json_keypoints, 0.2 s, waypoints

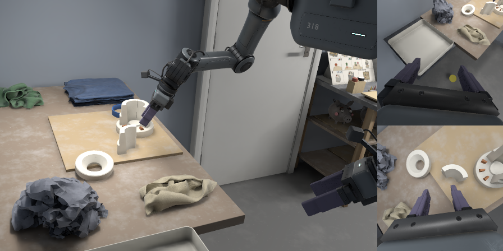R 328 -513 173, 29 -41 -87, -83 -56 -2, 52. L 592 154 298, 19 -71 -67, -98 -13 -14, 94. Base. Camera 1292 282 735, -77 -49 -42, -57 82 9
{"right": {"points": [293.4, -464.2, 277.2, 358.3, -492.7, 173.9, 298.6, -533.0, 172.7]}, "left": {"points": [568.5, 239.9, 379.0, 536.0, 146.7, 290.1, 647.8, 162.0, 306.3]}, "base": [0.0, 0.0, 0.000]}

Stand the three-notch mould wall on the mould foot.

{"right": {"points": [305.6, -467.9, 276.6, 364.8, -505.8, 173.0, 299.6, -536.3, 171.8]}, "left": {"points": [568.6, 239.9, 379.1, 536.1, 146.6, 290.2, 647.9, 161.9, 306.3]}}
